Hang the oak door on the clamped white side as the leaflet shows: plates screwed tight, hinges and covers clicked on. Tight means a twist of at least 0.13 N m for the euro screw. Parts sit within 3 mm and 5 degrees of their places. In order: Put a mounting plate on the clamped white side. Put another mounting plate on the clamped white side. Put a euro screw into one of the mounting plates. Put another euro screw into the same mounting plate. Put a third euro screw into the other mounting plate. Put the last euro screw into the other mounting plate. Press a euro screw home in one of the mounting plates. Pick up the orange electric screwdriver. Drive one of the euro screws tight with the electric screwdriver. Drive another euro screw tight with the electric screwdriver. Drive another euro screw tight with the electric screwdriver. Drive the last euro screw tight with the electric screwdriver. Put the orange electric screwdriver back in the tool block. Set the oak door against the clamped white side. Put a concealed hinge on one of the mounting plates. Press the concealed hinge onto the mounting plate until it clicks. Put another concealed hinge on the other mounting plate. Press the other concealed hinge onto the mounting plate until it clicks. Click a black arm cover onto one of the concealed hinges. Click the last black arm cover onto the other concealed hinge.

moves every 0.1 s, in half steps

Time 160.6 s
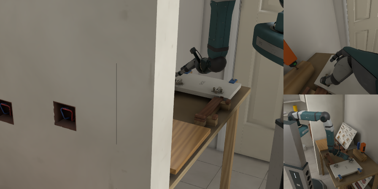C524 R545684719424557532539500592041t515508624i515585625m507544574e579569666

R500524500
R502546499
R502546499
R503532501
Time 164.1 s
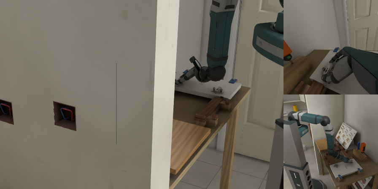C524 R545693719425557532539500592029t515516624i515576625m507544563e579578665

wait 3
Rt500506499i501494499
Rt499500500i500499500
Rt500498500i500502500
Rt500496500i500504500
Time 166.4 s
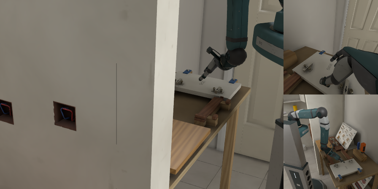C524 R569682706443577528536493593044t515506624i515588625m507544574e591556668

R586496455491498473500
R566498464493498479500
R546498474493498485500
R532498483494498489500
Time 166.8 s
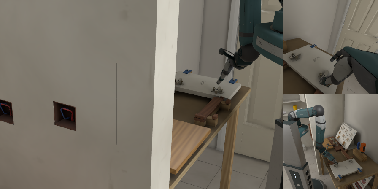C524 R586681697458588522533492594044t515506624i515588625m507544574e599551669

R520500491
R510500497499500498500
hold
R500500500
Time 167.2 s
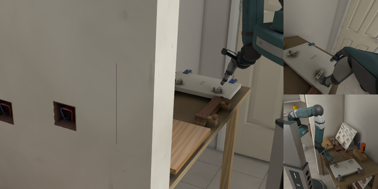C524 R589681696461590521532492594044t515506624i515588625m507544574e601550670

hold
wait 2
R501500502
hold
hold
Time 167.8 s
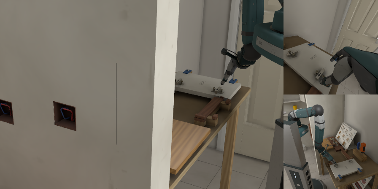C524 R589681696461590521532492594044t515506624i515588625m507544574e601550670

R502500499
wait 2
Rt500498500i501503500m499500504
Rt500493501i504509501m498505523
Rt500486500i506511501m498528544
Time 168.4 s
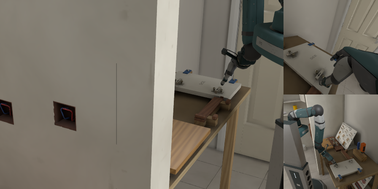C524 R589681696461590521533492594053t515501625i518595626m504544589e601550670

Rt500485498i506511499m501552543
Rt500489498i504508498m503552527
Rm500534507
Rm500519500
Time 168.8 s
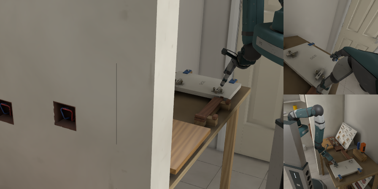C524 R589681696461590521533492594096t515488623i523603625m507599625e601550670

Rm500510500
Rm500505500 B500500501
B497500508
B492500522
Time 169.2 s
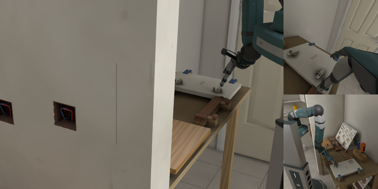C524 R588681696461590521532492594096t515488623i523604625m506606625e601550670

R500500500 B486500539
B481499553
R500500500 B476499563
B474498569
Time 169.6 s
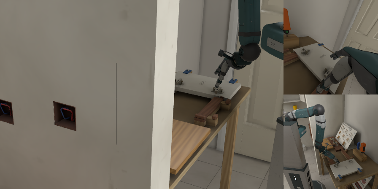C524 R580681692458590514516492598096t515488623i523604625m506606625e597550668

R500500500 B473498572
B474498571
B476499564
B480499555
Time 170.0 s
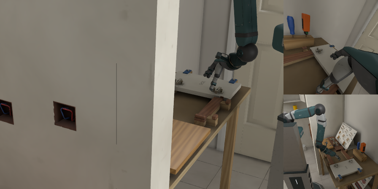C524 R571681685456589505496492600096t515488623i523604625m506606625e592550666

B484499544
B489499530
R500500500 B494500513
B493500506
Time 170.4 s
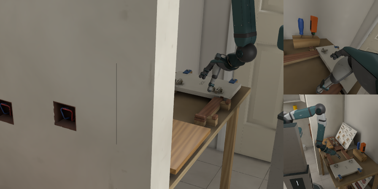C524 R568681683455590502488492599096t515488623i523604625m506606625e590550664

R500500500 B483500509
B468499517
B455499524
B446498529
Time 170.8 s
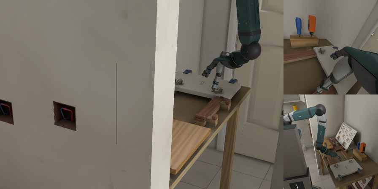C524 R573681689455590499483492598096t515488623i523604625m506606625e596550671

B440498533
R497500499 B438498535
B439498534
B442498532
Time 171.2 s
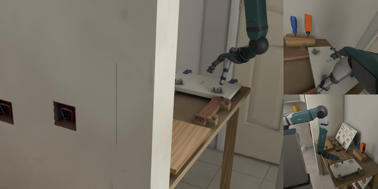C524 R581681702456589494472492596096t515488623i523604625m506606625e605550685

B449499527
B460499521
B473499516
B488500508
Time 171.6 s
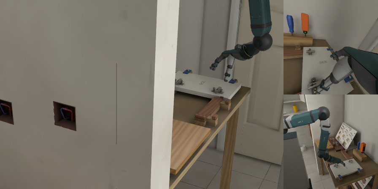C524 R585681709456589492467492594096t515488623i523604625m506606625e611550696

hold
hold
hold
R503500503
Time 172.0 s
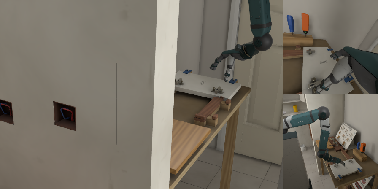C524 R585681709456590492467492594096t515488623i523604625m506606625e611550696

hold
hold
hold
hold
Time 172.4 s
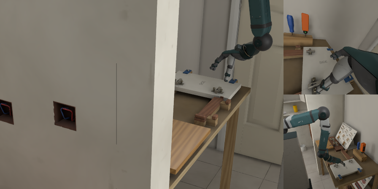C524 R585681709456590492467492594096t515488623i523604625m506606625e611550696

hold
hold
R466476505504488492500t500504501i500498500m500497500
R432452512510476486500t500516501i500488500m500487500
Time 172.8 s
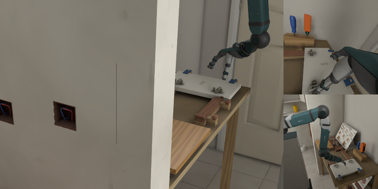C524 R581678710460591491461491592096t515490624i523601626m506604625e611548695

R416440515512470484500
R418442514512472484500t500513500i501492499m500488500
R416440515512472484500t500505500m500495500
R415440515512470484500t500504500i500495500m500495500
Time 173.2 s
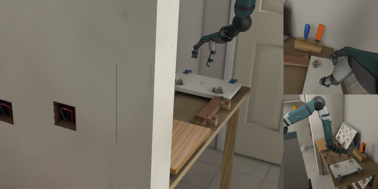C524 R564666713473596492441490580071t515505624i524591625m506591625e611534687

R414440513513470483500t500503500i500499500m500499500
R413440511512470484500t500507500i500498500m500498500
R414438513512472486500t500501500i500498500m500497500
R412436514512472486500t500503500i500497500
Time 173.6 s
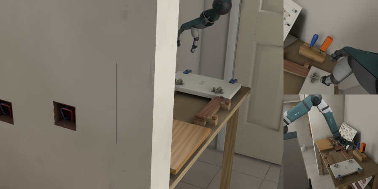C524 R546653716486599497424491565063t515510624i524588625m506588625e612526680

R407440518512472486500t500497500
R402446521513474487500
R397460532510480492500
R397474540505488496500
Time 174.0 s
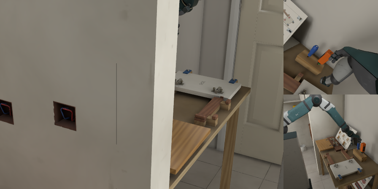C524 R528644721493600503415493551064t515508624i524586625m506587625e609528678

R415486536
R438494529
R460498519501500502500
R478498511
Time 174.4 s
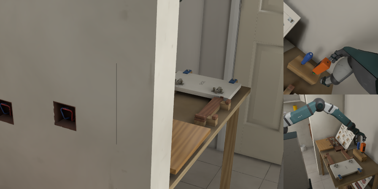C524 R514642727495600503413494549064t515507624i524586625m506587625e604538679

R491500505
R497500503
hold
hold
hold
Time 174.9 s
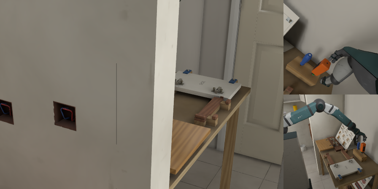C524 R512642728494600504413493549064t515507624i524586625m506587625e604539679

R467514521
R438536541
R450572533
R477594514
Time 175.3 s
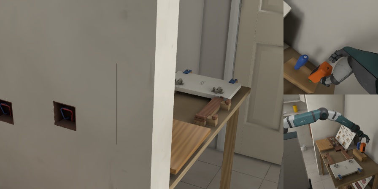C524 R503652733495600503413494550064t515507624i524586625m506587625e600555682

R496586501
R502566499
R500546500
R500536500
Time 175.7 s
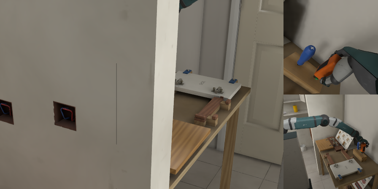C524 R503665733494600504413493550064t515507624i524586625m506587625e599569683

R500522500
R502514499
hold
hold
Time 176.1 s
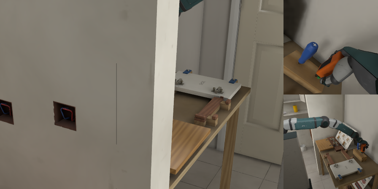C524 R503668733494600504413493550064t515507624i524586625m506587625e599572683

hold
Rt500505500i500495500m500495500
hold
Rt500505500i500495500m500495500
Rt500504500i500495500m500495500
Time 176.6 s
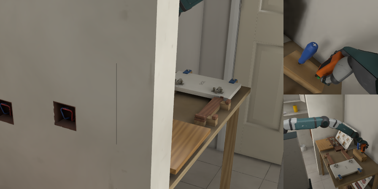C524 R503668733494600504413493550055t515512624i524582625m506582625e599572683

Rt500504500i500495500m500495500
R500500500t500504500i500495500m500495500
Rt500504500i500495500m500495500
Rt500504500i500495500m500495500
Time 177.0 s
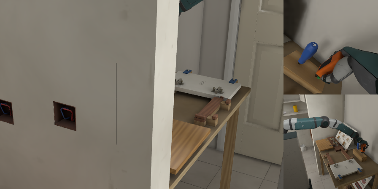C524 R503668733494600504413493550045t515516624i524576625m506576625e599572683

Rt500499500i500495500m500495500
Ri500495500m500495500
Ri500495500m500495500
Ri500495500m500495500
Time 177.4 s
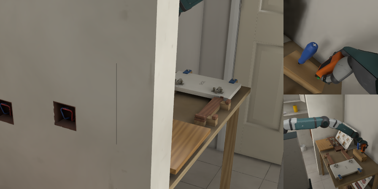C524 R503668733494600504413493550040t515514624i524569626m506569626e599572683

Rt500503500i500499500m500499500
Rt501518497i499494498m500494497
Rt503533492i498486496m500487495
Rt504542486i498480493m499481492
R500482500
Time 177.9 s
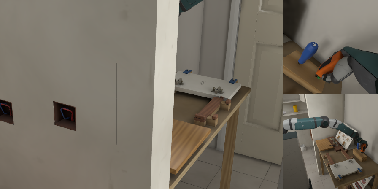C524 R503668733494600504413493550036t515518624i524569625m507569625e599572683

R500452500t504541486i497478493m499479492
R500426500t504541485
R500418500
R511422496500502500500
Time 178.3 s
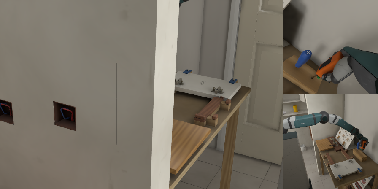C524 R503656733494600504413493550035t515518624i523568625m507569625e599560682

R529432491498504501500
R552452485498506501500
R574478476496506501500
R586496472496508501500
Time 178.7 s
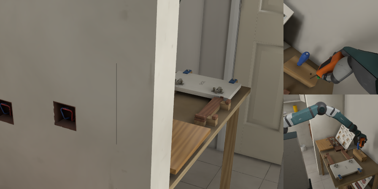C524 R513646730493600503415492553035t515518624i523568625m507569625e604542681

R589504471496508501500
R589506471496508499500
R589506471496508499500
R577512477496508501500
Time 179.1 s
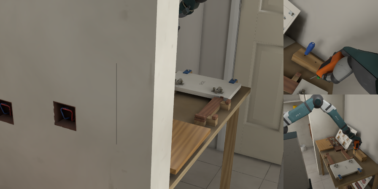C524 R532647724491600501419493558035t515518624i523568625m507569625e610529680

R558522483498506501500
R532528489497504499500
R513526496
R504516499
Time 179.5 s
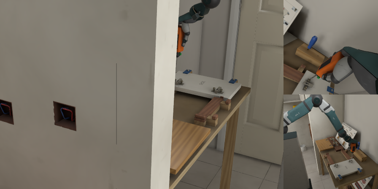C524 R540652722491600499421493561035t515518624i523568625m507569625e611529681

hold
R500498500
hold
hold
hold
